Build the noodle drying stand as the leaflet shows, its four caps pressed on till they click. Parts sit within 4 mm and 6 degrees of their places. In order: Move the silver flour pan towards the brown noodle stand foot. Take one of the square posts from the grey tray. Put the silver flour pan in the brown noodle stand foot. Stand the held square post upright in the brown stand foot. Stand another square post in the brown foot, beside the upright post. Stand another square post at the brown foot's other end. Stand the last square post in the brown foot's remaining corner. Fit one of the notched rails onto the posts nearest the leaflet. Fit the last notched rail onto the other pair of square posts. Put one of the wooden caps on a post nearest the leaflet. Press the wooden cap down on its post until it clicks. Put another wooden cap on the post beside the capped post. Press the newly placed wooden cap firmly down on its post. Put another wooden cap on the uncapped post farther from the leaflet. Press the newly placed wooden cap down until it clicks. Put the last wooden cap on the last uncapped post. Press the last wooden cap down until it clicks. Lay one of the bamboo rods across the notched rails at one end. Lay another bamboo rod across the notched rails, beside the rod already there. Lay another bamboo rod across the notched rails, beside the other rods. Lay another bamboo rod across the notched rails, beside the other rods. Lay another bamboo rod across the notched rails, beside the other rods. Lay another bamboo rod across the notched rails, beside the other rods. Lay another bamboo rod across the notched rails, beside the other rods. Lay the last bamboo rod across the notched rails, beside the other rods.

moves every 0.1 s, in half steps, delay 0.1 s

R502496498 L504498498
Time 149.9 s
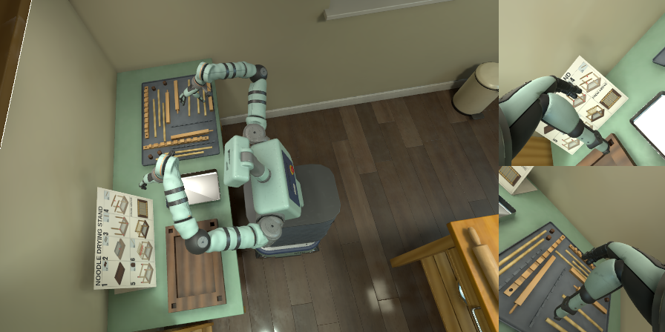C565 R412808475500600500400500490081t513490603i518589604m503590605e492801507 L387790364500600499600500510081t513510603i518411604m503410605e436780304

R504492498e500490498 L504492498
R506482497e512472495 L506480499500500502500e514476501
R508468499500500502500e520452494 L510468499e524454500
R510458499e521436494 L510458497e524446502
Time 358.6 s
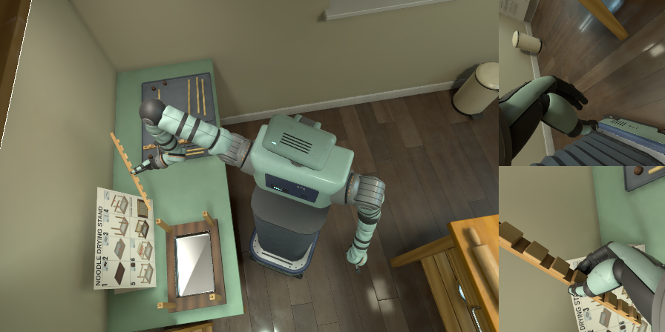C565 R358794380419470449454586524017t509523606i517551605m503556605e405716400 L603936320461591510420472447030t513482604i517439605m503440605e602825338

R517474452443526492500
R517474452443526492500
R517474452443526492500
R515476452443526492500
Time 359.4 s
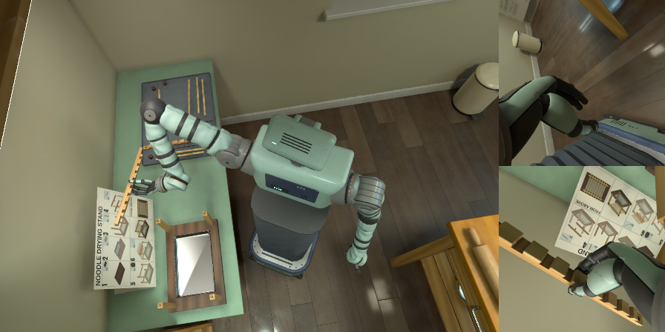C565 R364784362407468520463584460017t509523606i517551605m503556605e404719403 L603936320461591510420472447030t513482604i517439605m503440605e602825338

R515478452443528492500
R515478450445528491500
R515480450445528491500
R515482452445528491500
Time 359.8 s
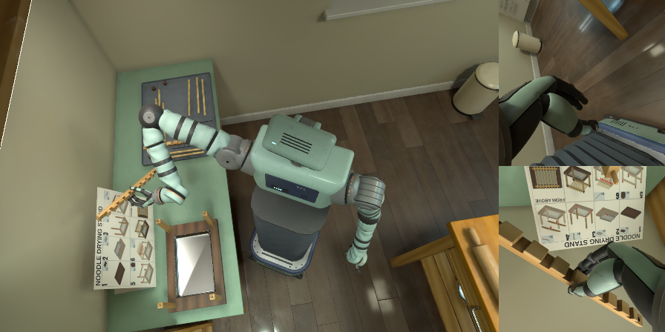C565 R367781352413490549457564436017t509523606i517551605m503555605e400726401 L603936320461591510420472447030t513482604i517439605m503440605e602825338

R515482452445530491500
R515484450445530489500
R515486450445530489500
R515488450445532489500
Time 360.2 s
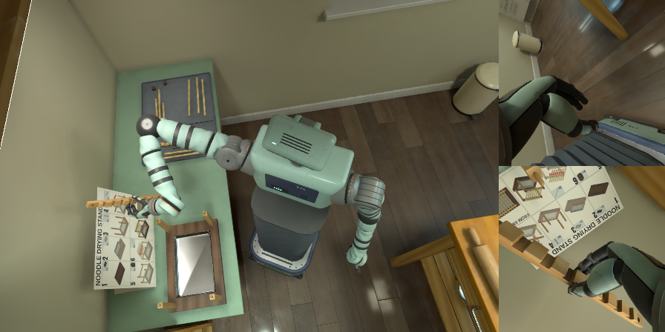C565 R371779341428522566444537426017t510523606i517551605m503555605e396733396 L603936320461591510420472447030t513482604i517439605m503440605e602825338

R515490450447532489500
R515492450447534489500
R517496450447534489500
R517500448448534487500
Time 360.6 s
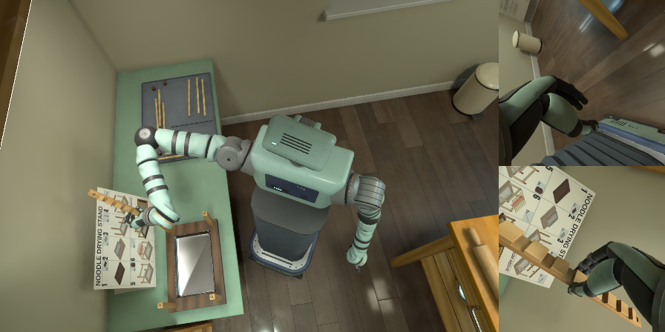C565 R374779330449555566427513433017t510523606i517551605m503555605e393740388 L603936320461591510420472447030t513482604i517439605m503440605e602825338

R517502448448536487500
R519506448448536487500
R521512446450538485500
R520518444450538485500
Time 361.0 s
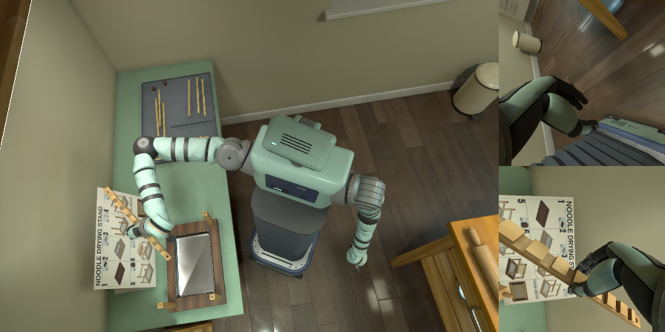C565 R379782318473583549411498454017t510523606i517551605m503555605e392743380 L603936320461591510420472447030t513482604i517439605m503440605e602825338

R520530442452538485500
R520540442454538482500
R520552442458536482500
R519562446462534486500
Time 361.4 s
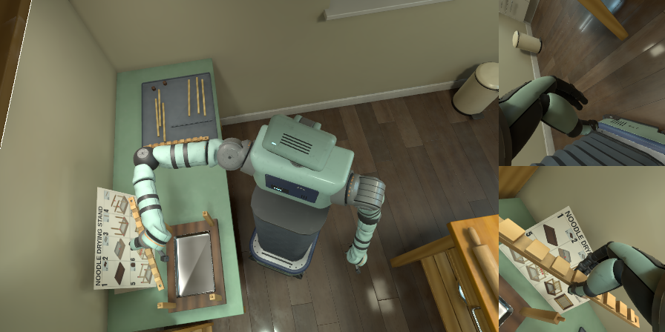C565 R384791303496598522401499483017t510523606i517551605m503555605e391748372 L603936320461591510420472447030t513482604i517439605m503440605e602825338

R518564456469528489500
R515558466475520490500
R508546483485510493500
R504534498
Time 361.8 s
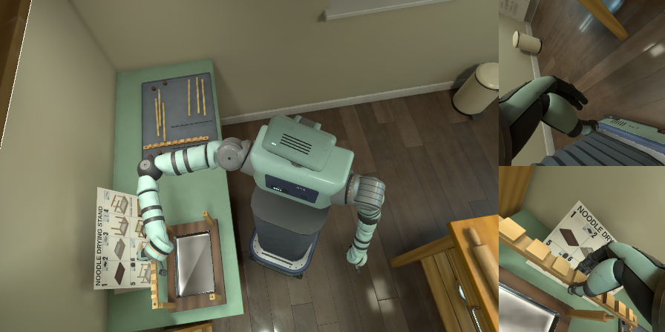C565 R387805293507600501400507502017t510523606i517551605m503555605e392757366 L603937319461591510420472447030t513482604i517439605m503440605e602825338

R502516504
hold
R502496502
hold
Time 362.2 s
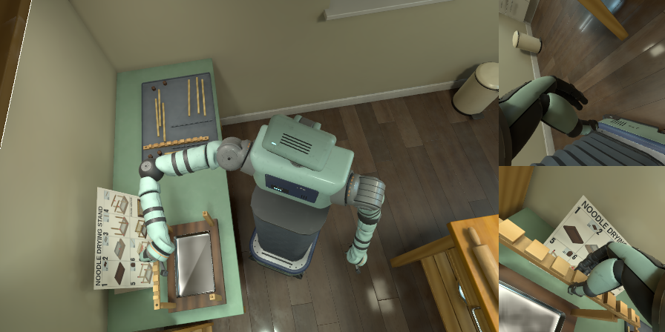C565 R387808293507600500400507502017t510523606i517551605m503555605e392760366 L603936320461591510420472447030t513482604i517439605m503440605e602825338

hold
hold
hold
R502496504
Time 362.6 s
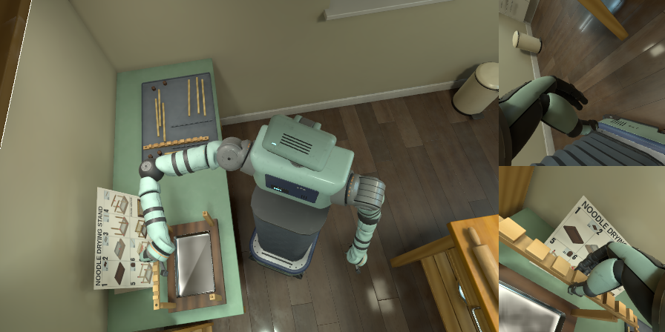C565 R387808293507600500400507502017t510523606i517551605m503555605e392760366 L603936320461591510420472447030t513482604i517439605m503440605e602825338

hold
hold
hold
R498502500500502500500
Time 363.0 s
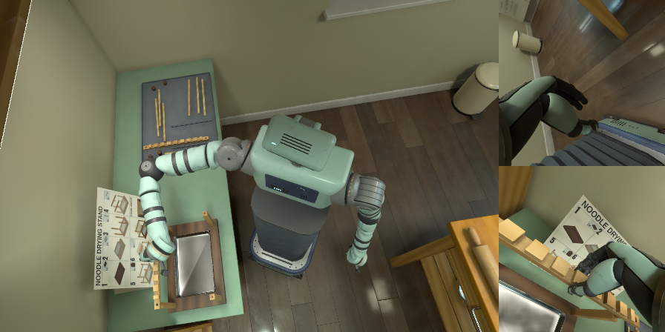C565 R387808293507600500400507502017t510523606i517551605m503555605e392760366 L603936320461591510420472447030t513482604i517439605m503440605e602825338

R494506499500502498500e502514498
R496508498
R500508502
R502504502
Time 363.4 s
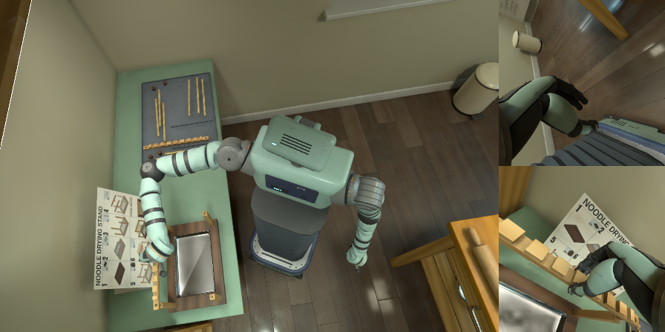C565 R386811293508600500400508503017t510523606i517551605m503555605e393762366 L603936319461591510420472447030t513482604i517439605m503440605e602825339

R502506502
R502508502
R502510500
R502514500
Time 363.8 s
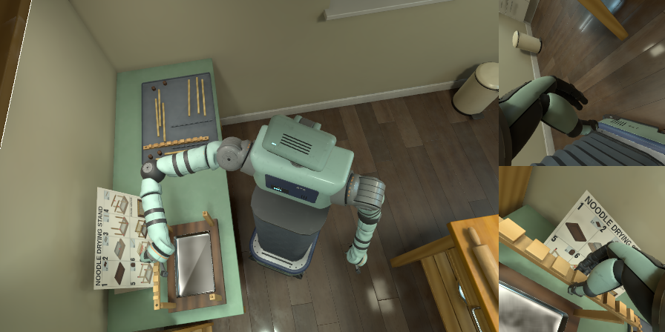C565 R386813293508600500400508503017t510523606i517551605m503555605e393763366 L603936320461591510420472447030t513482604i517439605m503440605e602825339

R502516502
R502514502
R502512502
R502506502
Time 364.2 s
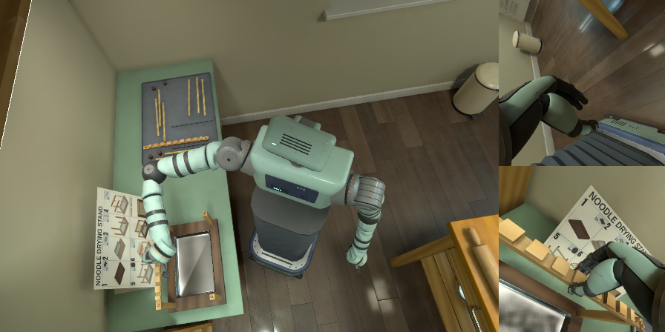C565 R386817293508600500400508503017t510523606i517551605m503555605e393765366 L603936320461591510420472447030t513482604i517439605m503440605e602825339

R502502502
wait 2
Rt501505499i500495498m500499500
Rt500502500i500498500
R500496502t500499500i500501500m500501500
Rt500499500i500502500m500502500
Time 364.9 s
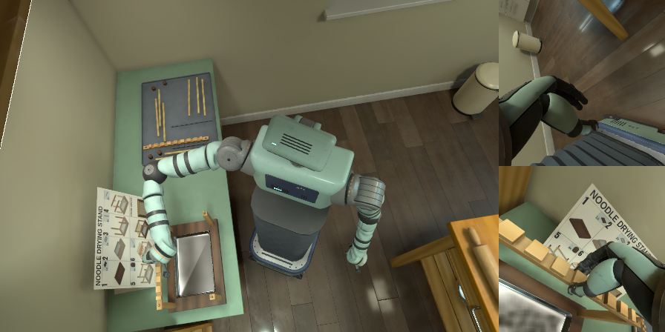C565 R387818293508600500400508503018t509522606i517551605m503555605e393766366 L603937320461591510420472447030t513482604i517439605m503440605e602825339

Rt500498500i500502500m500503500
R502494500t500498500i500503500m500504500
R500480502t501494499i500505500m500506500
R499462508502504498500t502494499i500507500m500507500
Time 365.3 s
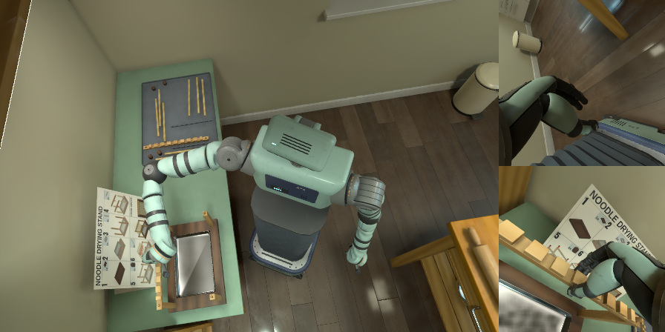C565 R386817293508600500400508503023t509520606i517554605m503559605e393766366 L603936320461591510420472447030t513482604i517439605m503440605e602825339

R492450525502510496500t503497499m500504500
R488448545501516492500t502500499m501500500
R483456572505524487500t502502499m500497500
R477466595506532483500
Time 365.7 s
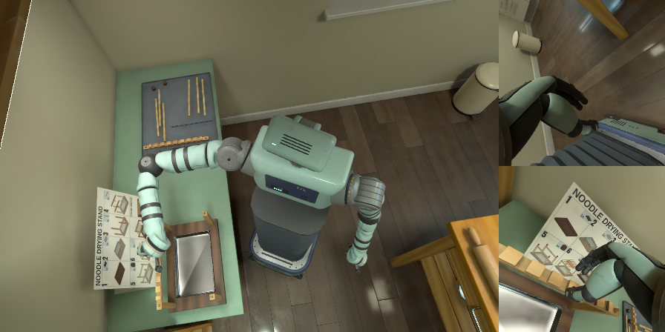C565 R384808300513599500402513512032t512517605i517560605m504563605e392758370 L603937319461591510420472447030t513482604i517439605m503440605e602825339

R475482613506538481500
R478494621506540483500
R482504624507540485500
R484510626507538489500
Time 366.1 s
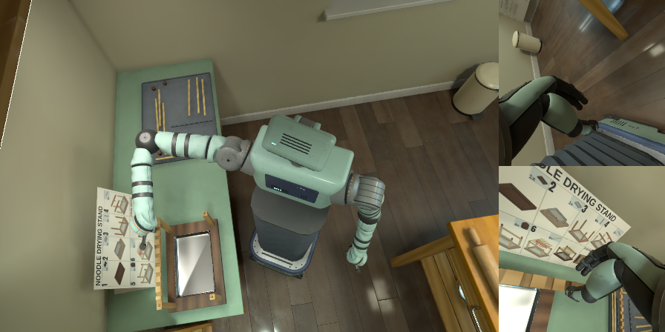C565 R380805325525597498411523540030t513518604i517560605m503561605e392744387 L603936320461591510420472447030t513482604i517439605m503440605e602825339

R488514626507536491500
R492518625507536493500
R494522623508534497500
R494524623506532499500
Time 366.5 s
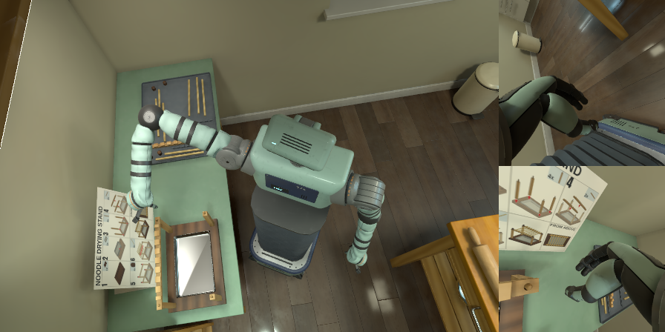C565 R377810353529596494427526564030t513518604i517560605m503561605e400726401 L603936320461591510420472447030t513482604i517439605m503440605e602825339

R496526621506530499500
R498530621506530501500
R498534619506528503500
R500536619509526505500
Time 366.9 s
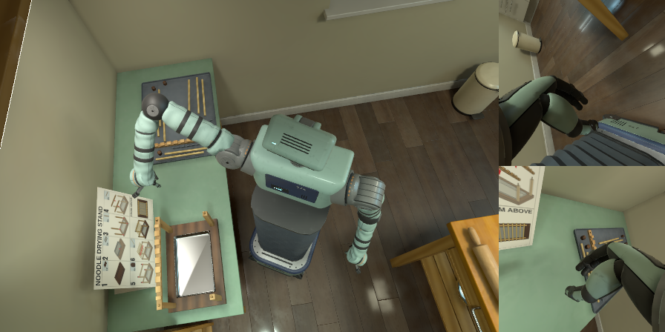C565 R376817380527596491444523580030t513518604i517560605m503561605e407714404 L603936320461591510420472447030t513482604i517439605m503440605e602825339

R502538616509526507500
R499540615507524507500
R501544612507522509500
R501548612509522509500
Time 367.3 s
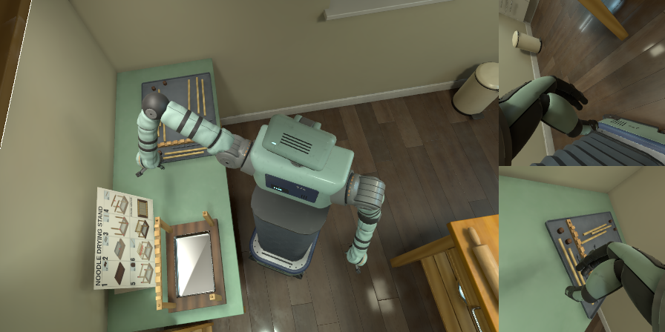C565 R376827406521597491460517590030t513518604i517560605m503561605e408714404 L603936320461591510420472447030t513482604i517439605m503440605e602825339

R501552610509520511500
R501554608507520511500
R502558604507518511500
R502562602509516513500
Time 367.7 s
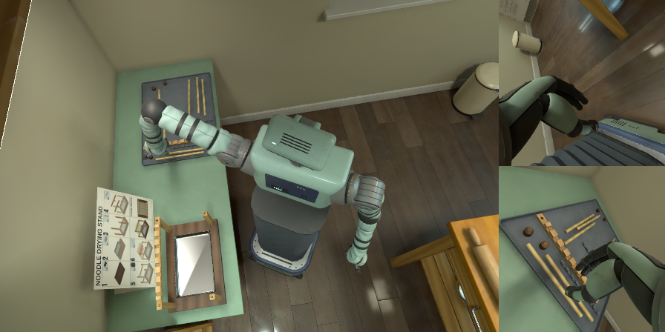C565 R376839431512599494474509596030t513518604i517560605m503561605e403723405 L603936320461591510420472447030t513482604i517439605m503440605e602825339

R501564594509516513500
R501566586507514513500
R499560572507510511500
R499548552505508510500
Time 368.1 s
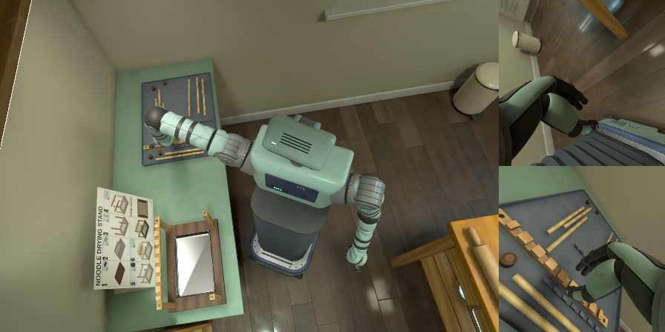C565 R376854452503600498484502599030t513518604i517560605m503561605e399740409 L603936320461591510420472447030t513482604i517439605m503440605e602825339

R501538526
R500530504
R500516496
hold
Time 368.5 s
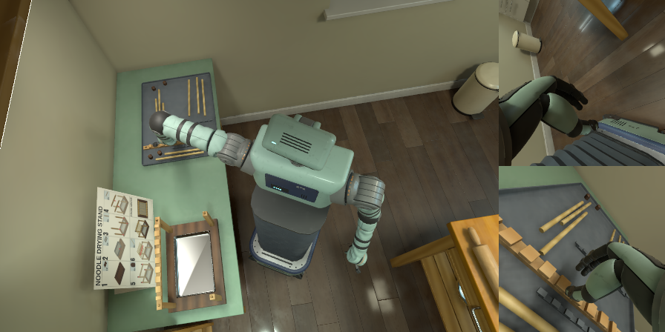C565 R376863458500600499487501599030t513518604i517560605m503561605e399751411 L603936320461591510420472447030t513482604i517439605m503440605e602825339

hold
hold
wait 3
R502496496
hold
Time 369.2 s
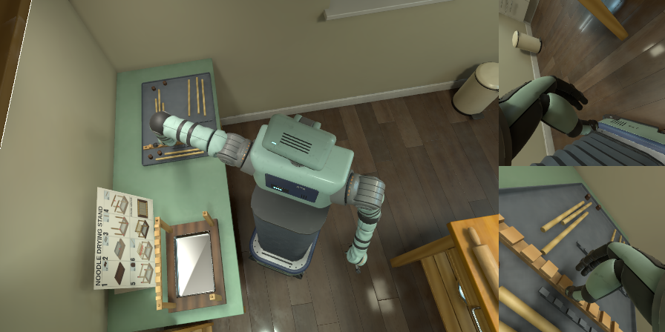C565 R375863458500600500487500599030t513518604i517560605m503561605e399752411 L603936320461591510420472447030t513482604i517439605m503440605e602825339

hold
hold
R500508496492500499500t500502500i501498500m500499500
R499522494484500498500t501510498i500493498m500497499
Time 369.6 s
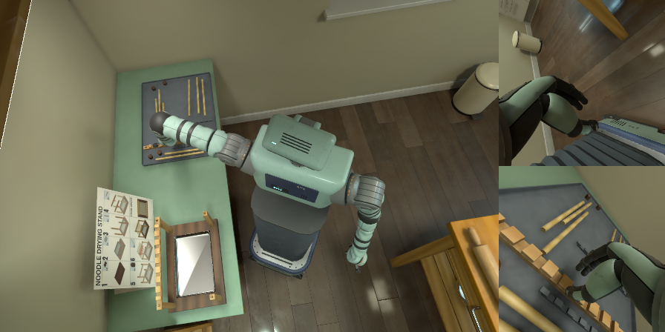C565 R375863457500600499487501599030t513518604i517560605m503561605e399752411 L603936320461591510420472447030t513482604i517439605m503440605e602825339

R500526498480500496500t500502500i500498500m500499500
R498522502480500498500t501510498i500493499m500496499
R498512504486500499500t499497501i500502501m500499501
R501504506496500500500
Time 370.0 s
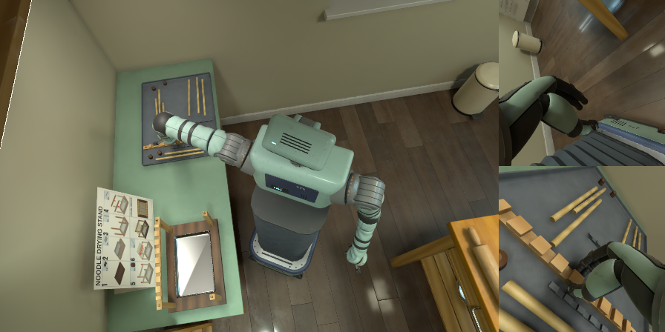C565 R375869457502599484487516598019t513524604i518555605m503558605e400757414 L603936320461591510420472447030t513482604i517439605m503440605e602825339

R500502504510500501500t499496501i500504501
R500502500518500502500t500497500i500502500e484518461
R500502496522500504500t500499500
R499502494522498504500
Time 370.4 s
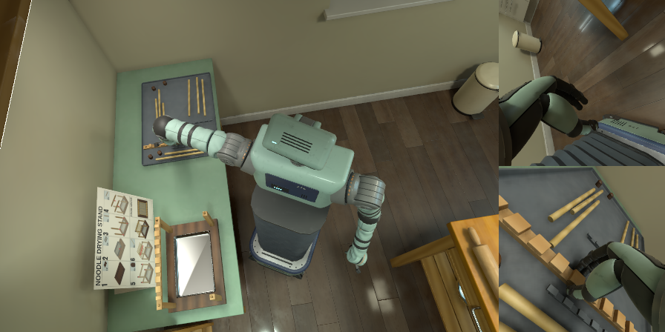C565 R375871458501600492487508599026t513519605i518558605m503558606e399760412 L604936320461591510420472447030t513482604i517439605m503440605e602825339

R500500496514498503500t500501500
Rm500501500
hold
Rt500501500
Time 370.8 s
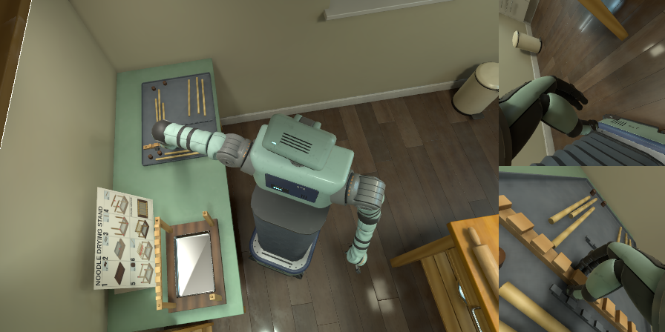C565 R375871458500600500486500599026t513520605i518558605m503558605e398762408 L603936320461591510420472447030t513482604i517439605m503440605e602825338

Rt500499500i500494500m500493500
Rt501508500i500492500m500487499
Rt501509500m500488500
Rm501487498
Rm501490497
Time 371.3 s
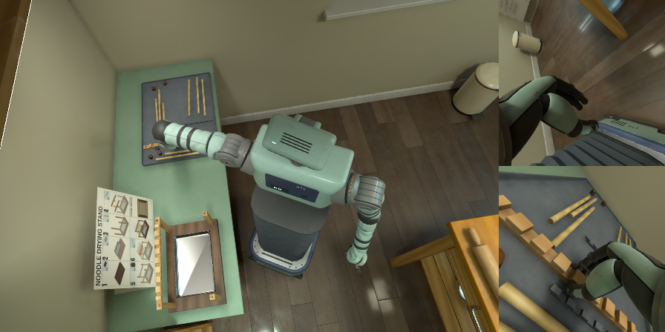C565 R375871458500600500486500599017t513521605i518552605m503550606e398762408 L603936320461591510420472447030t513482604i517439605m503440605e602825338

Ri500498500m501491495
Ri500499500m500496495
Rm500501497
Rm499503497
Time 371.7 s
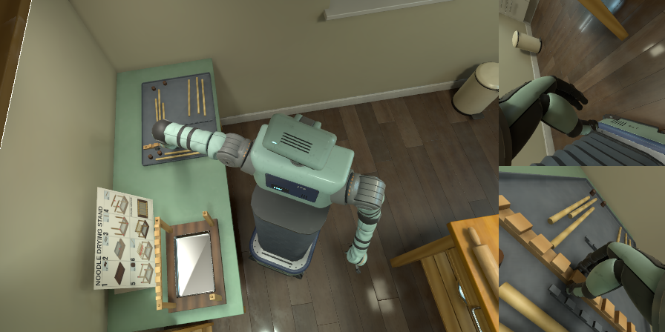C565 R375871458500600500486500599016t513521606i518550606m504549605e398762408 L603936320461591510420472447030t513482604i517439605m503440605e602825338

Rm499503497
hold
Rm500499503
Ri500496499m501497503
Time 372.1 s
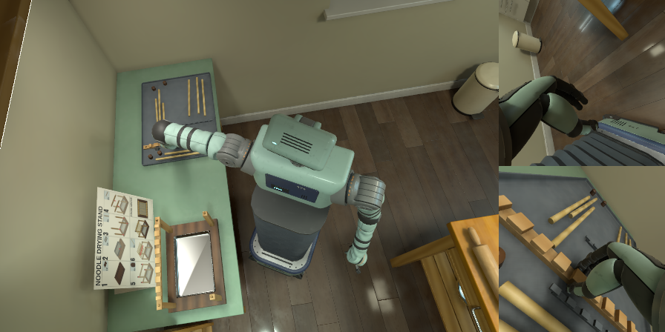C565 R375871458500600500486500599017t513522606i518552606m503553602e398762408 L603936320461591510420472447030t513482604i517439605m503440605e602825338

R500498500i500495498m501498502
R500494500i500493498
R500488500i500493497m500498499
R502476498i500492497m500497499
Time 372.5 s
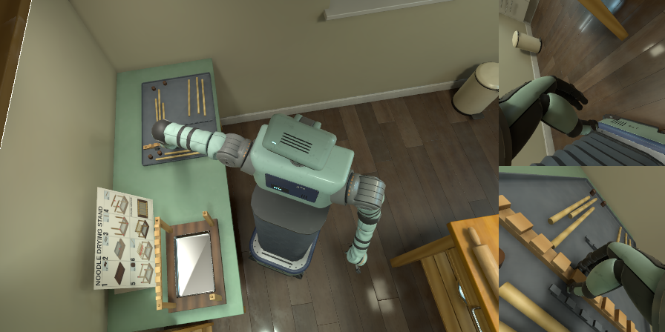C565 R375871458500600500486500599017t513522606i518551605m504552606e398762408 L603936320461591510420472447030t513482604i517439605m503440605e602825338

R502464498
R502450498
R502446498
R502464498
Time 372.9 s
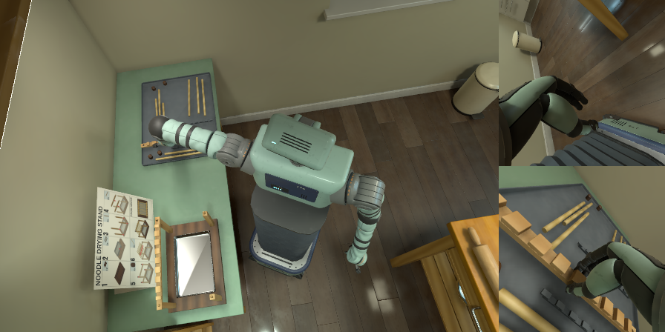C565 R375862458500600500486500599016t513521606i519549605m504551605e398755408 L603936320461591510420472447030t513482604i517439605m503440605e602825338

hold
hold
hold
R506470481499494494500
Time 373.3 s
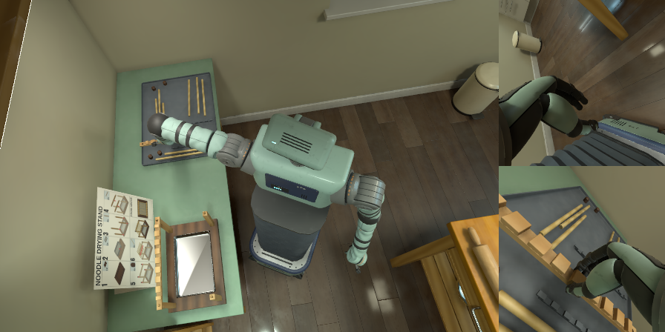C565 R375860458500600500486500599016t513521606i519549605m504551605e398751408 L603936320461592510420472447030t513482604i517439605m503440605e602825338

R508440461497488488500
R511420445494482482500
R516410434492476479500
R519406424489472475500
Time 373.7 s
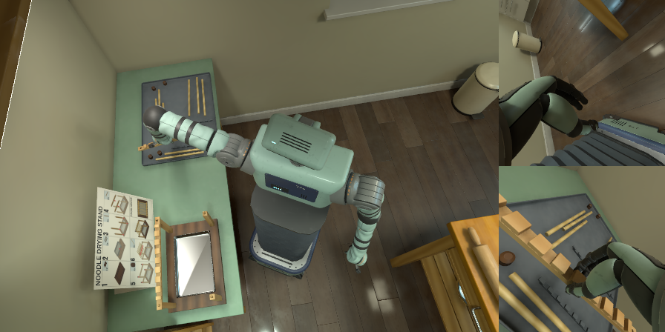C565 R376847449510599498476504597016t513521606i519549605m504551605e399738407 L603936320461591510420472447030t513482604i517439605m503440605e602825338

R518408416489468473500
R521414409489464471500
R524420403487462469500
R526424399485458467500
